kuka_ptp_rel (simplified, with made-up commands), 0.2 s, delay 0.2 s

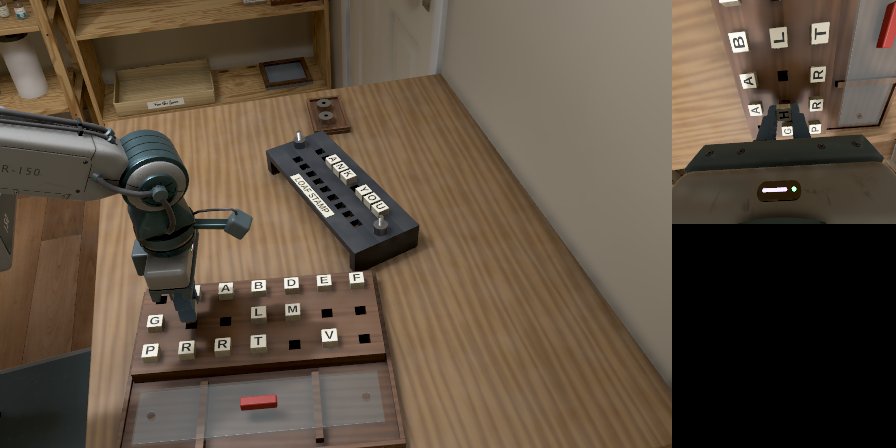R joints -90 -61 -112 110 -67 62 22, 413 -325 66, 0 0 -100, -23 -97 0, 19. Torso joints 558. Camera 449 -896 697, 21 70 -68, 95 -31 -2

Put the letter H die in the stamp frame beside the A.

PTP_REL {A1 -7.97, A2 1.07, A3 -1.83, A4 -2.13, A5 1.94, A6 -0.61, A7 13.67}
GRIP(9.0)
